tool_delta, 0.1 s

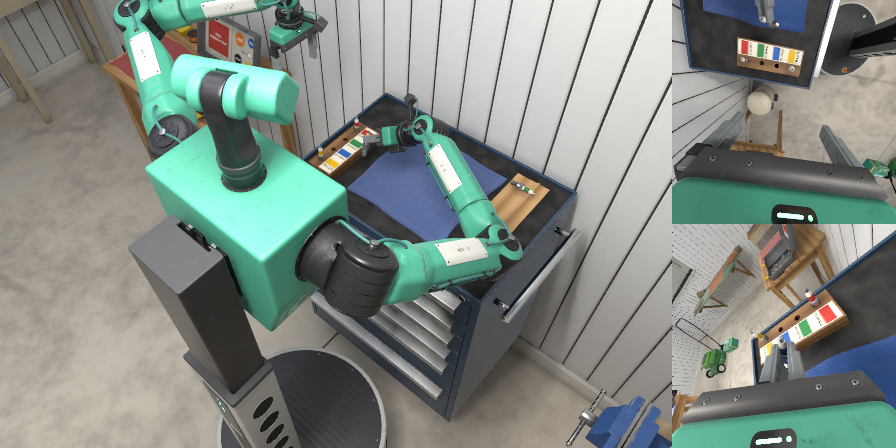R 21 1104 1155, -72 52 45, 69 48 54, 11. L -162 892 1222, -1 100 0, -68 -1 -73, 110. Base. Camera 2175, -5 79 61, 100 7 0

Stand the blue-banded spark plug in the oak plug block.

R518478539503507467489 L500500500500500500500 B500500500
